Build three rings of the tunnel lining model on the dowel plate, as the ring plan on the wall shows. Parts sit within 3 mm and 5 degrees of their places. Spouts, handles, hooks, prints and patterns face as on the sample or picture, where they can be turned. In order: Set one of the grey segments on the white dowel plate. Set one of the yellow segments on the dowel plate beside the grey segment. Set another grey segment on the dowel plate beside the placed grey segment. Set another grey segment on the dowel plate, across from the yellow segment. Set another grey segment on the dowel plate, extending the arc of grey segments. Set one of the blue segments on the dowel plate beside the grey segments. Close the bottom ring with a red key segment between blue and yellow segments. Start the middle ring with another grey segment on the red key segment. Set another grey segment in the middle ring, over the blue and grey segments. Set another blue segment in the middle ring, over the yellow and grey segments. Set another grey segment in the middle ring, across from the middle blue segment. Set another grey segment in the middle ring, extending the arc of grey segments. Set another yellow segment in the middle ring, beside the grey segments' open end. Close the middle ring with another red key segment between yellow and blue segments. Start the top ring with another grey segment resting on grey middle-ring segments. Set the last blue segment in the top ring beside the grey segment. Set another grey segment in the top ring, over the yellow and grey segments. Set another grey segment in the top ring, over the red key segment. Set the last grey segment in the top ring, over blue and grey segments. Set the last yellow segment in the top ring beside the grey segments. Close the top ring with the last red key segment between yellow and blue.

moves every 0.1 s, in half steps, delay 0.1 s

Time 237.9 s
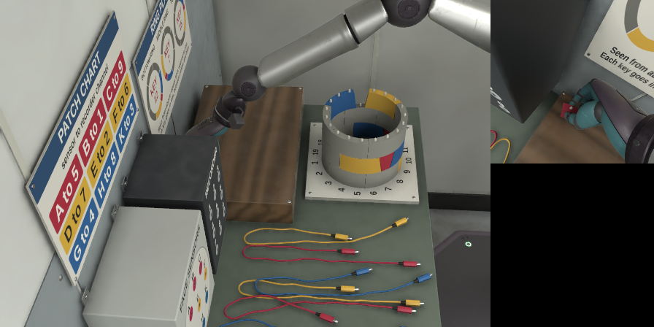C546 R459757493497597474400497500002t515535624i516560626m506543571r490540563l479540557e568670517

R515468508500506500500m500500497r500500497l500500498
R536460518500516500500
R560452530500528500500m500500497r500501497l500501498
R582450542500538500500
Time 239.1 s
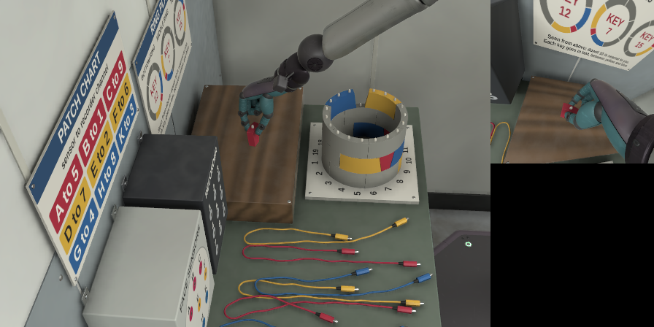C546 R491739510483596479414496552002t515535624i516560626m507545564r490542556l478542551e593635496

R601468554501548497500
R603470553501550497500
R601474554500550500500
R603476553500550500500
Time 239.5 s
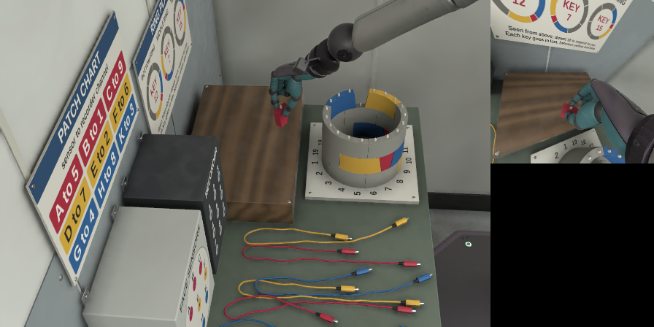C546 R508734519479596484432497573002t515535624i516560626m507545564r490542556l478542551e604631481

R603478553502548499500
R602480552502548499500
R600484552502548499500
R600486552500550500500
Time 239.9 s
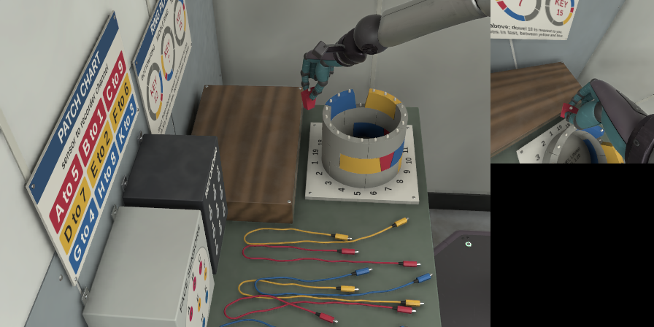C546 R524730528475596491455497589002t515535624i516560626m507545564r490542556l478542551e612631469

R600490552499550498500
R600492552501548497500
R598494552501546497500
R594496549502544499500
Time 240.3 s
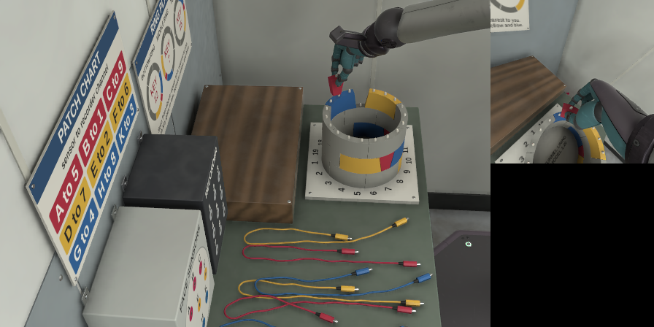C546 R541729536474596498481497598002t515535624i516560625m507545564r490542556l478542551e617635459

R576506540500538500500
R552520528500526500500
R529528517
R513526509
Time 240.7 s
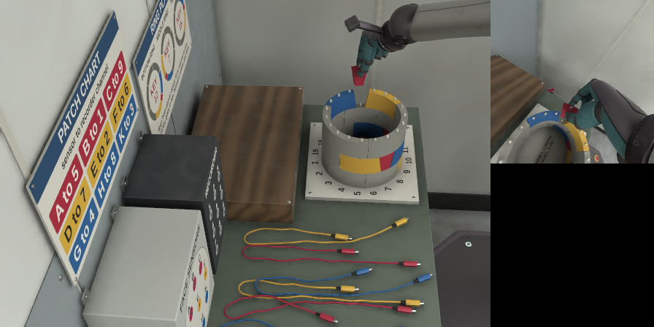C546 R554730543474596504503497600002t515535624i516560625m507545564r490542556l478542551e618638454

R507516505
R504508503500502500500t503512496m500500499r500501500
R503502501
hold
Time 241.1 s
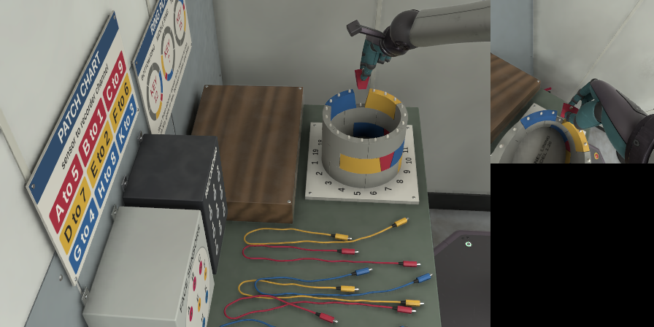C546 R555733544474597504506497600002t515535624i516560626m507545564r490542556l478542551e616640454

Rt501511497
hold
hold
R502508504503498501500
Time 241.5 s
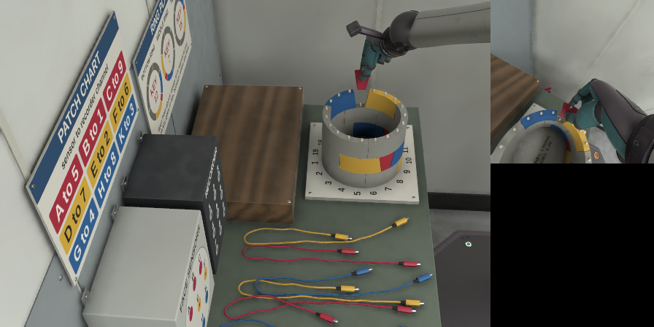C546 R555733544474597505506497600003t516535624i516560625m507545563r490542556l478542551e615640453

R502518504504496500500
R502538504
R503554501
R504558503
